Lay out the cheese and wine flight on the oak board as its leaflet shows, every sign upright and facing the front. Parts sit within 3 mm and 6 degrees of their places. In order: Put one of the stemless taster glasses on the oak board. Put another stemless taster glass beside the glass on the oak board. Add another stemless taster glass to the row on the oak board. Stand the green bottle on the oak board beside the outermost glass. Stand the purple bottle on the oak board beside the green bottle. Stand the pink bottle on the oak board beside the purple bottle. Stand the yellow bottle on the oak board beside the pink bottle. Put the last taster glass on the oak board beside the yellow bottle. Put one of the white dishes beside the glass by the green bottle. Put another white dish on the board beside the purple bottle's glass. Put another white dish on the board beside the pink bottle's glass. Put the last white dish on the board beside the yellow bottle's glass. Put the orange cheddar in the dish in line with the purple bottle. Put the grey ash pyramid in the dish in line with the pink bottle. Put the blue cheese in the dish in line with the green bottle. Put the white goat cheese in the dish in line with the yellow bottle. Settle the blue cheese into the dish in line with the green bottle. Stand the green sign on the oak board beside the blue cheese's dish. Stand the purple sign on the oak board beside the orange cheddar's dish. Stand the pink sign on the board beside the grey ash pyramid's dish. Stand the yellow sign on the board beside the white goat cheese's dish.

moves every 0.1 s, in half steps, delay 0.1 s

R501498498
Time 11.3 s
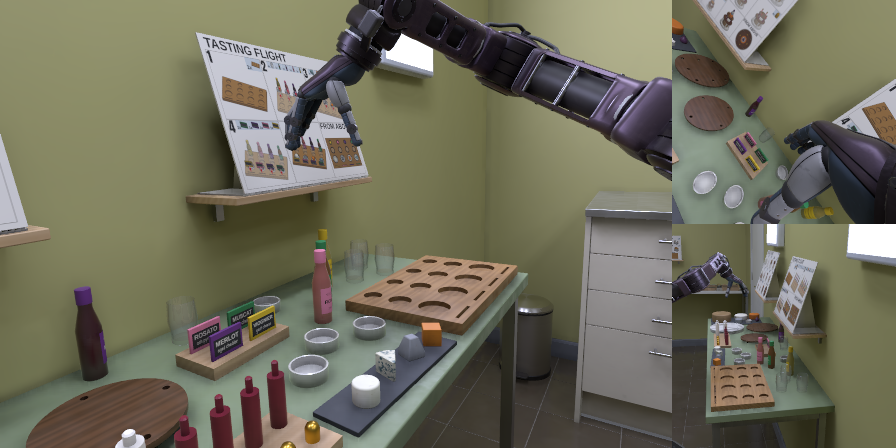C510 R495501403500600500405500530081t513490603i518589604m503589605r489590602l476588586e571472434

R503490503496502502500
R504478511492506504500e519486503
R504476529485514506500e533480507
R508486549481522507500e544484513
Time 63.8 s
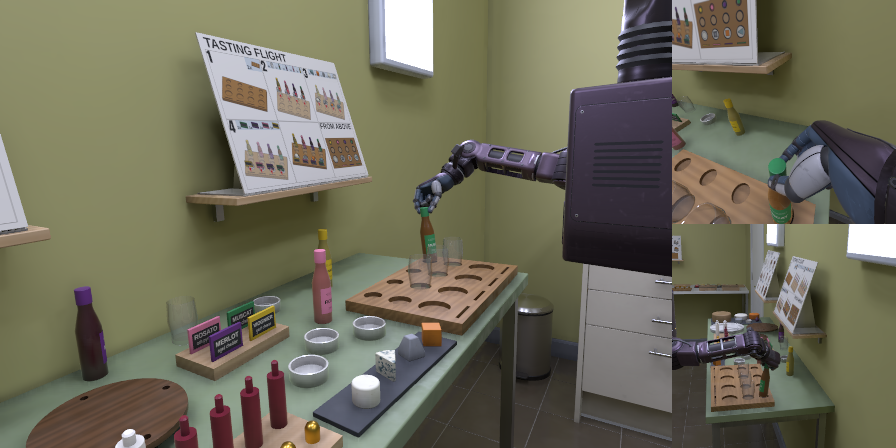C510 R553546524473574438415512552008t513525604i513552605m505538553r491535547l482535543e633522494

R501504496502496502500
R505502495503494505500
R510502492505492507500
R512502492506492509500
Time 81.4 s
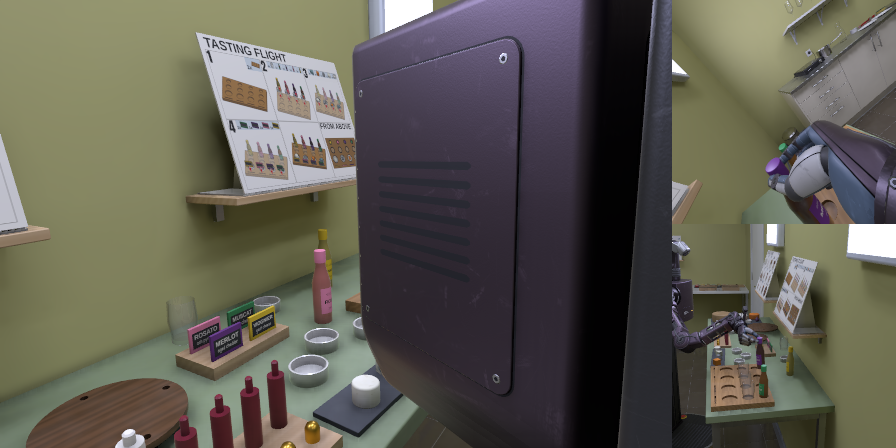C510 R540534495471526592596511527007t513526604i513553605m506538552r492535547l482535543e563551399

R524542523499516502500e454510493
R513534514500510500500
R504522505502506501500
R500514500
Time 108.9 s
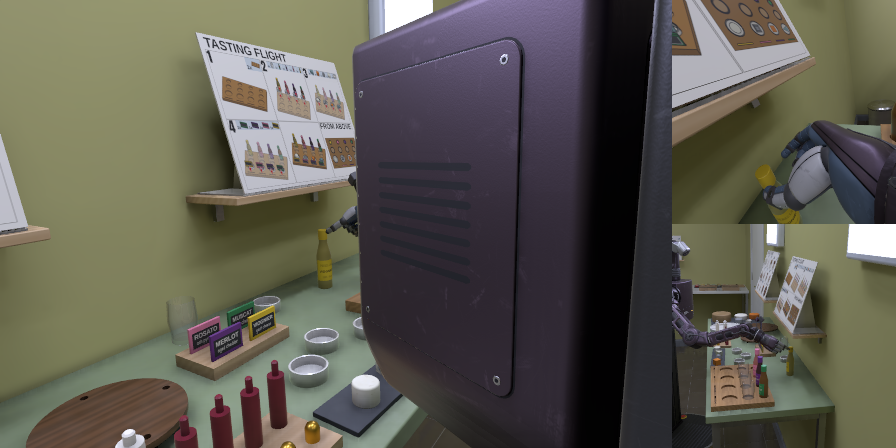C510 R493550493418550529533500594026t512513604i512566605m505537562r492534555l482533550e556546402

R472514506
R479512503
R488504501
hold
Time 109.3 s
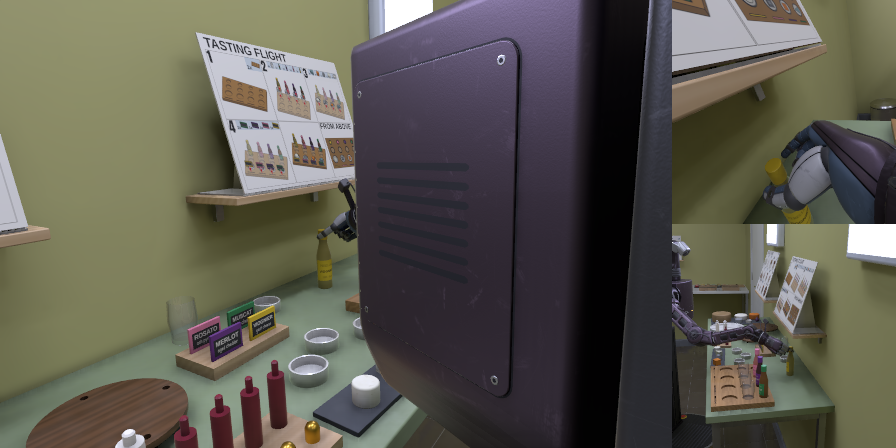C510 R489552495418550529533500594026t512513604i512566605m505537562r492534555l482533550e552544403

R499498497498500499500
hold
hold
hold
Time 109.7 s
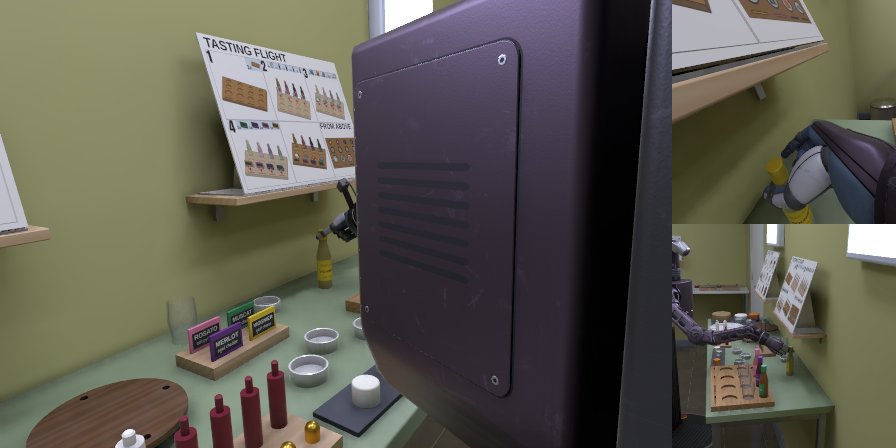C510 R489552495418550528533500594026t512513604i512566605m505537562r492534555l482533550e552544403

Rt500505500i500495500
hold
hold
Rt500504500i500496500
Ri500496500
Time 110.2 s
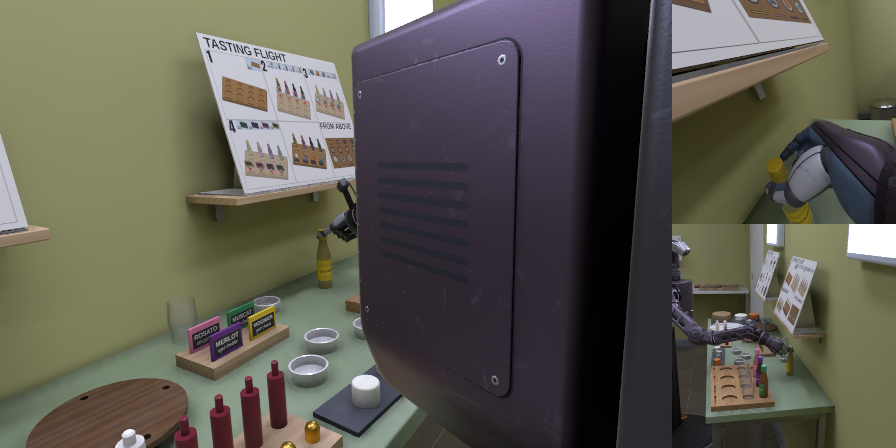C510 R489552495418550528533500594018t512518604i512561605m505536562r492534555l482533550e552544403

Rt500503500i500496500
Rt500503500i500496500
Rt500504500i500496500
Ri500496500
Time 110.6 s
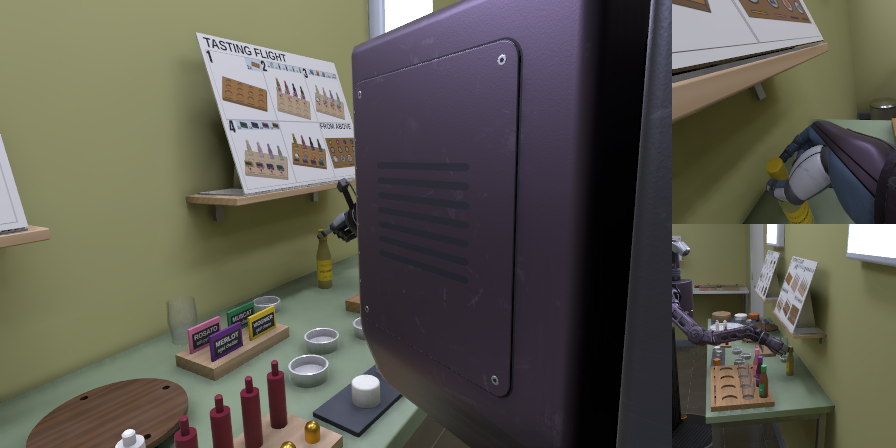C510 R489552495418550528533500594012t513522604i513556605m505536562r492534555l482533550e552544403

Rt500504500i500495500
Rt500504500i500495500
Rt501505499i501495499
Rt502516495i503484494m500500498r500500498l500500498
Rt503526489i505475488m500500497
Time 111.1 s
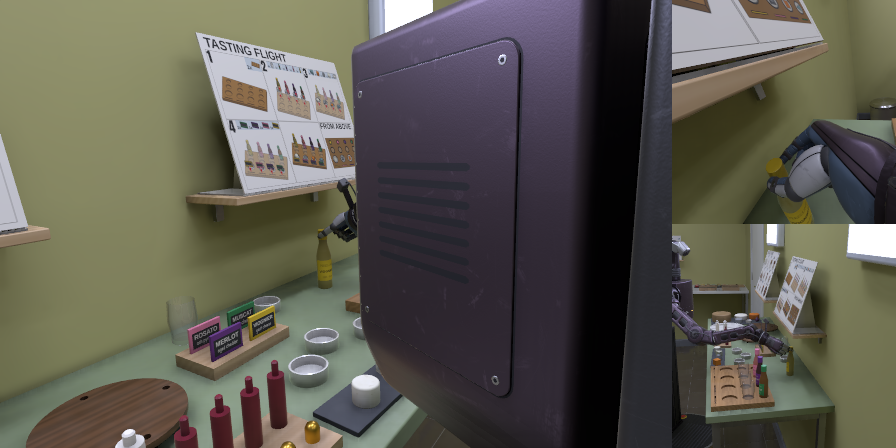C510 R489552495418550528533500594008t513524604i513553605m505536562r492534555l482533550e552544403

Rt503527488i505474487r500500497l501500498
Rt503529488i505473487m500500497l501500498
Rt503528488r500500498
Rm500500497r500500498l500500498
Rr500500498l500500498
hold
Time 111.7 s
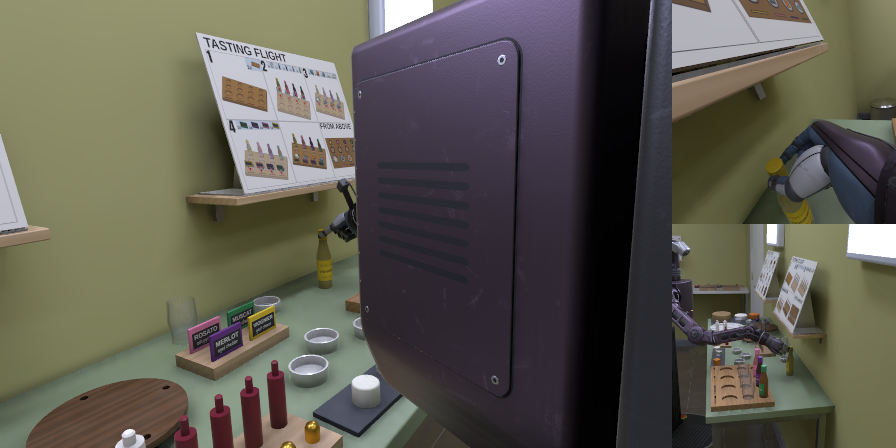C510 R489552495418550528533500594007t513525604i513552605m505537557r492534551l482533546e552544403

R499494497m500500498r500500498l500500498
R499490497
R503482495502498501500
R508472488502496501500m500500498r500501498l500501499
R517464480500492500500
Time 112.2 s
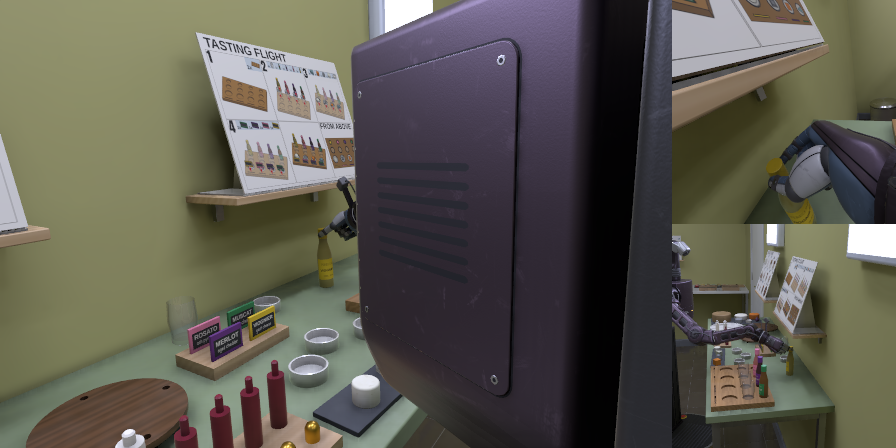C510 R489550494418550528532500595007t512525604i513552605m505537555r492534549l482533544e553544403

R525458468498486499500
R540456453497480501500m500501499r499501499l500501499e573500501
R551458439496474500500
R561464428493468501500
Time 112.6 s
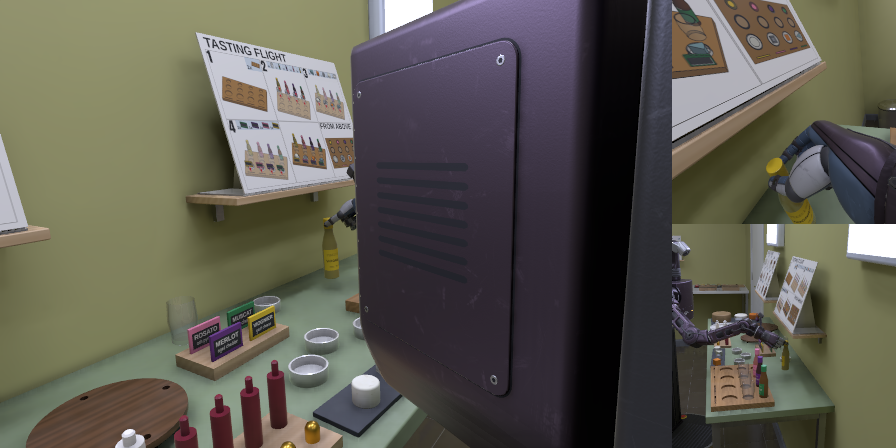C510 R495543487416550519523501597007t512525604i513552605m505537553r492535547l482534543e566544403

R564470423493464501500
R563482424492464503500
R559494429491466500500
R549504439491472500500
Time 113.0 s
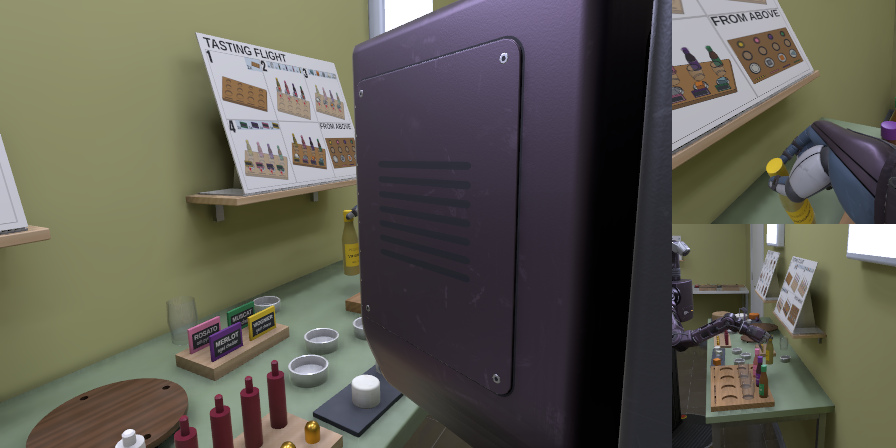C510 R508539473413550498501506600007t512525604i513552605m505538553r491535547l482534543e583544399

R538512452493478501500t505528487r500501500l500501500
R525516468493484501500
R514518480496490500500
R507514490
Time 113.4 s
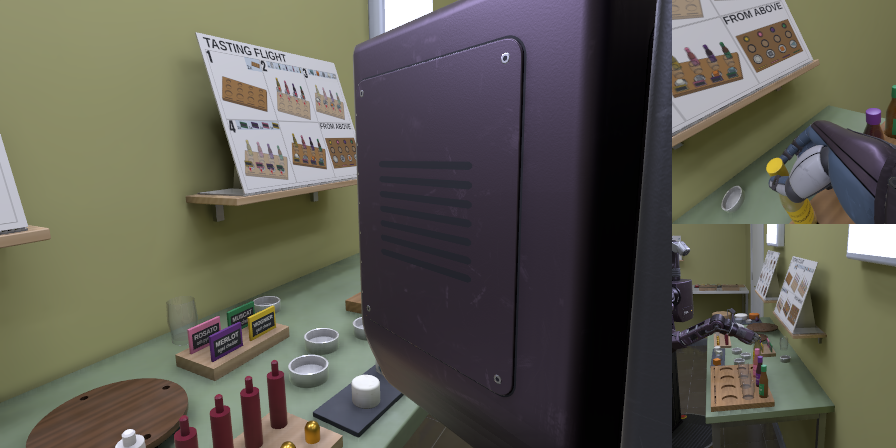C510 R514541464415550484488511599007t512525604i513553605m505538553r491536547l481535543e590545396

R503510495498498499500
hold
R499500497
hold
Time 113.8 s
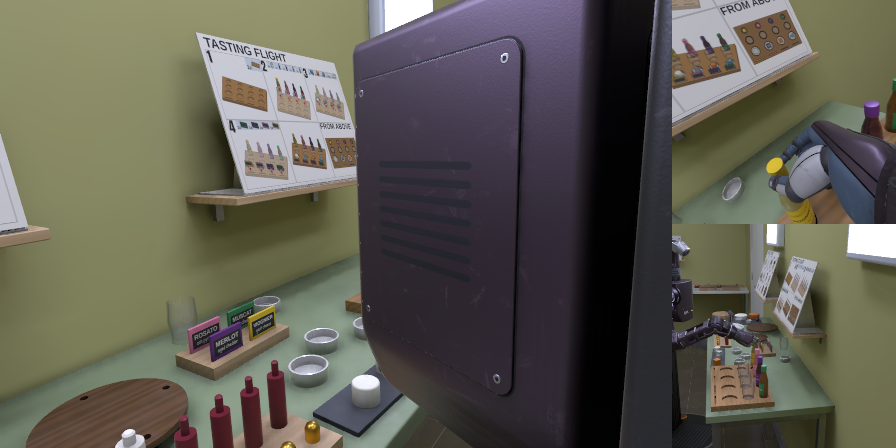C510 R515543464415550482487512598007t512525604i513553605m505538553r491536547l481535543e590545396

hold
hold
hold
hold
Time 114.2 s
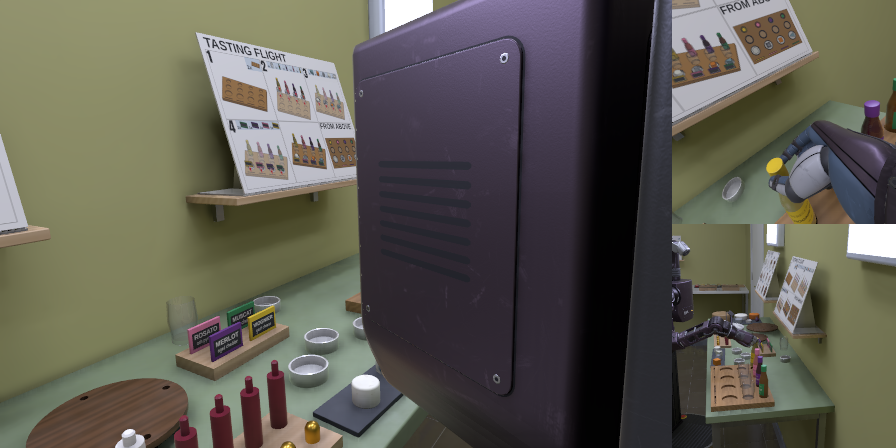C510 R515543464415550482487512598007t512525604i513553605m505538553r491536547l481535543e590545396

R497500496t506528488
R498502495
R498506495
R497508496
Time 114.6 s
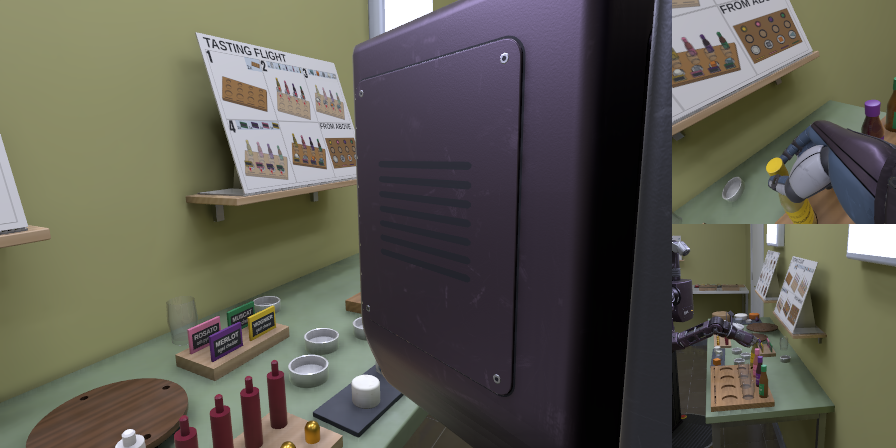C510 R515544463415550482487512598007t513525604i513552605m505538553r491536547l481535543e590546396

R496510498
R496510500
R497508501502500501500
R498506499
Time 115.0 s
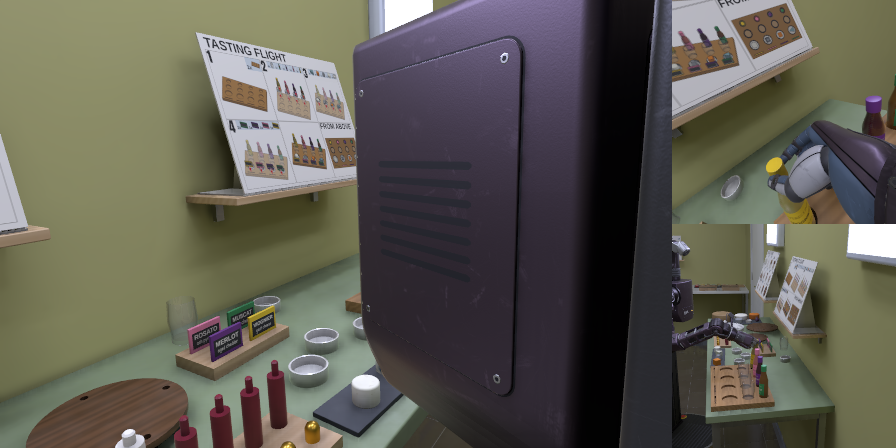C510 R514546464415550482486512598007t513525604i513552605m505538553r491536547l481535543e590547395

R499506497504500500500
R501504494507502499500
R501506489509502500500
R503508486511502501500
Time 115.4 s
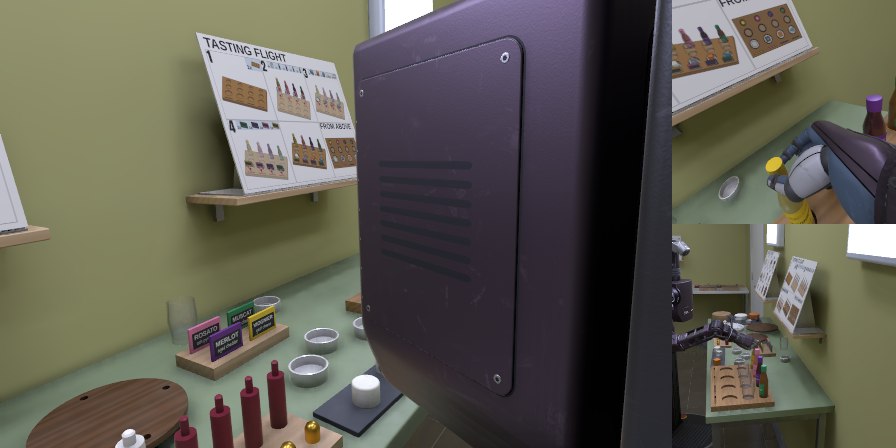C510 R515547463415550485487508599007t514525604i513552605m505538553r491536547l481535543e591548394

R503508486511502501500
R501510485509502500500
R499510488507500499500
R497510492504500500500t501528488
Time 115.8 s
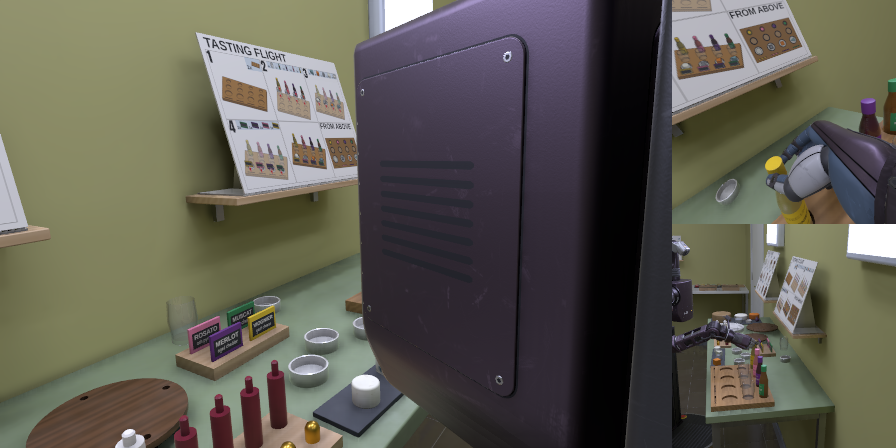C510 R516547461414550490489501599007t516525604i513552605m505538553r491536547l481535543e593550391

hold
hold
hold
R496504498496500498500
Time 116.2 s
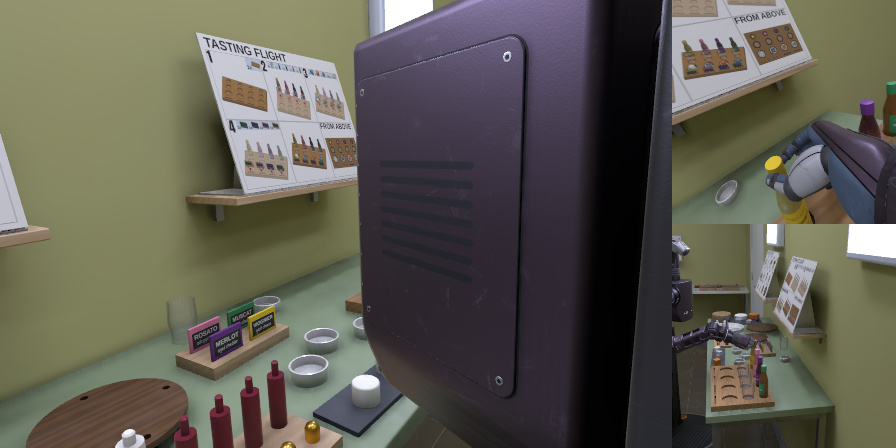C510 R516547461413549491489499599007t516525604i513552605m505538553r491536547l481535543e593550391

R497500501493500496500
R496498503491500495500
R495500506487498495500
R495500506486498497500t501528488
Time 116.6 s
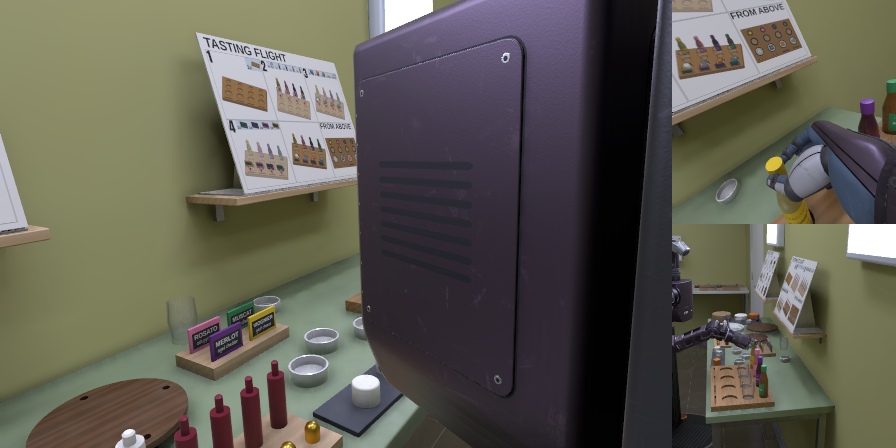C510 R516547462414550488489504599007t514525604i513552605m505538553r491536547l481535543e593549392

R494498508486500497500
R495496506490500497500
R495492504492500498500
R497490501
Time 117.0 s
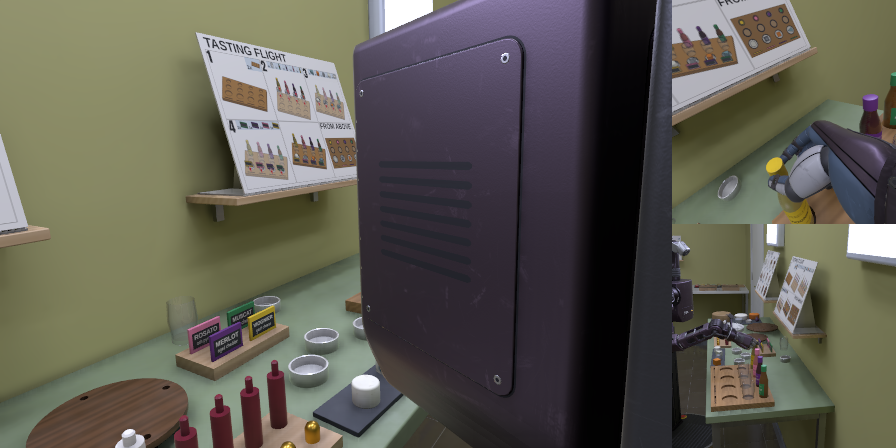C510 R515546463415551484488512599007t512525604i513553605m505538553r491536547l481535543e590547395

R498486499
R499486497
R500486496
hold
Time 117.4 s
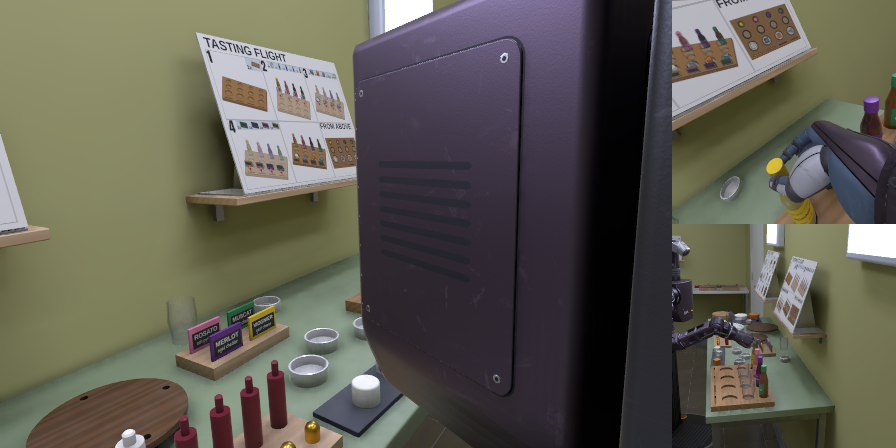C510 R515544463415550483488513598007t511525604i513553605m505538553r491536547l481535543e590546396

R501492498
hold
hold
hold
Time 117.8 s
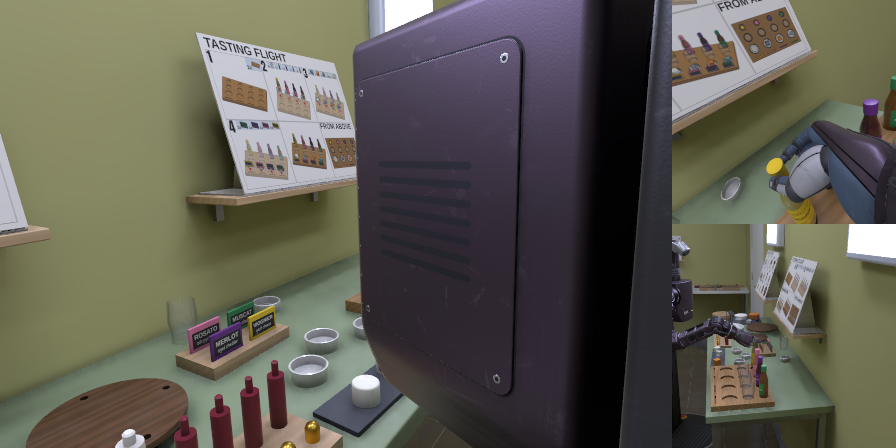C510 R515544463415550483488513598007t511525604i513553605m505538553r491536547l481535543e590545396

Rt506528488
hold
hold
hold
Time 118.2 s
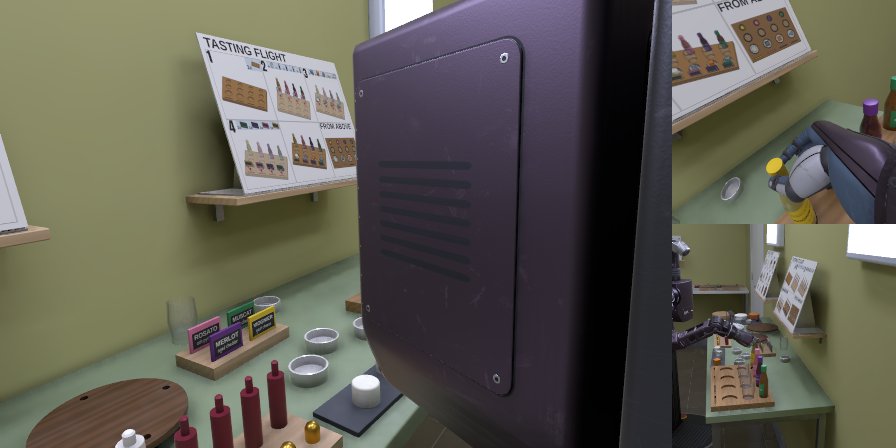C510 R515544463415550483488513598007t512525604i513552605m505538553r491536547l481535543e590545396

R497500496
R498502495
R498504495
R497506496
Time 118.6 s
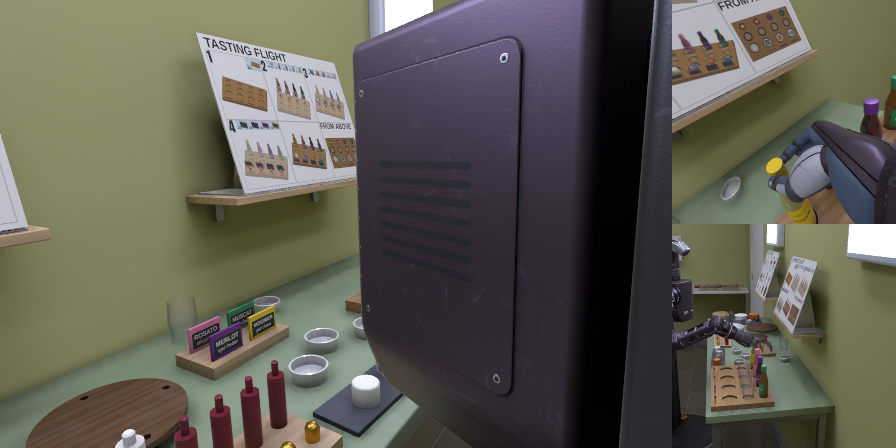C510 R515544463415550483488513598007t512525604i513552605m505538553r491536547l481535543e590546395

R496508498
R496510498
R498508499
R498506499502500501500
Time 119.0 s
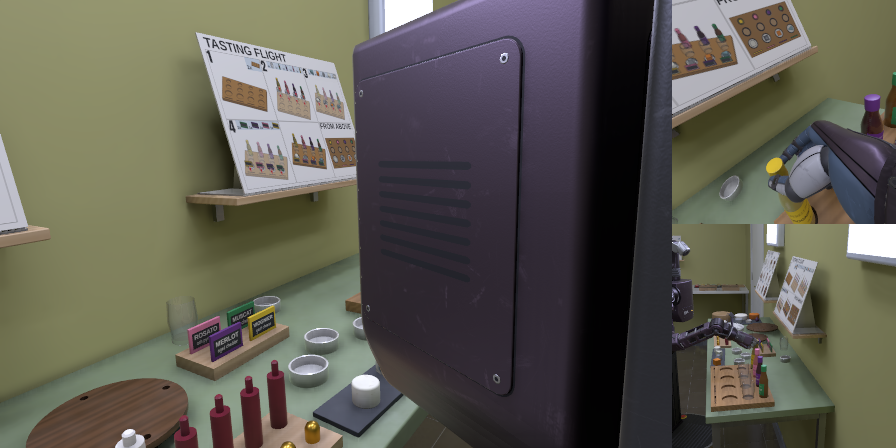C510 R514546463415550483488513598007t512525604i513552605m505538553r491536547l481535543e590547395

R499504497504500500500
R501504494508500502500
R503506490511500501500
R502506487513500502500
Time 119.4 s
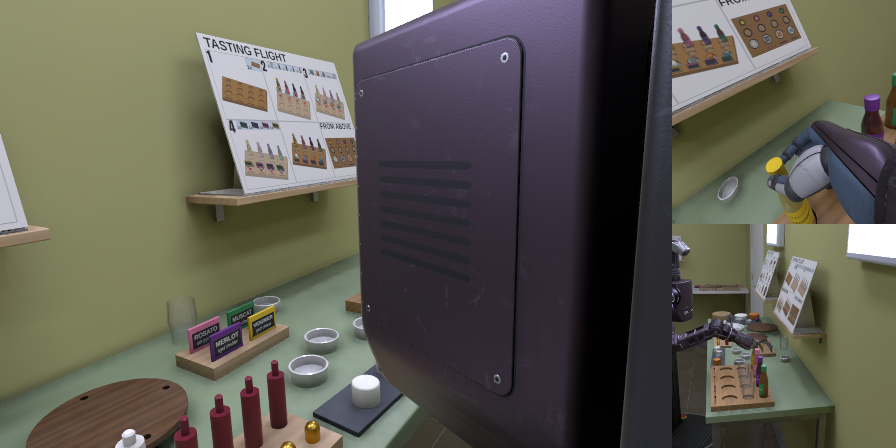C510 R515547463415550486488508599007t514525604i513552605m505538553r491536547l481535543e591548394

R502508487511500501500
R502510487511500501500
hold
R499510493504500500500
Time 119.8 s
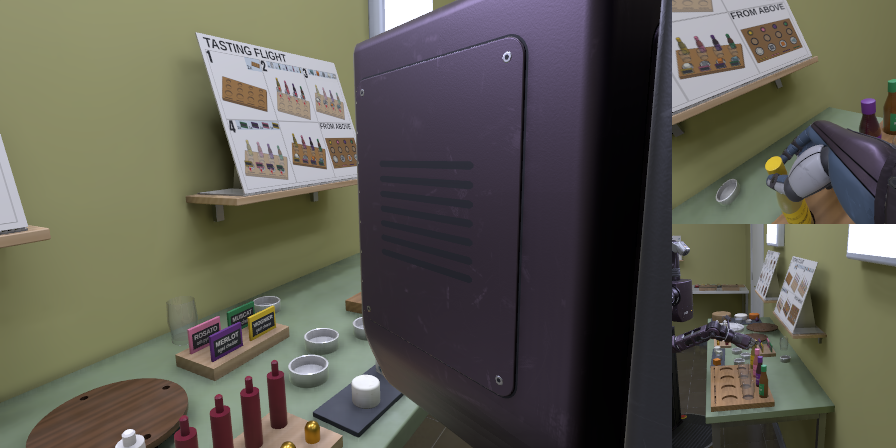C510 R516547461414550490488500599007t515525604i513552605m505538553r491536547l481535543e593550391

hold
hold
R496510498
hold
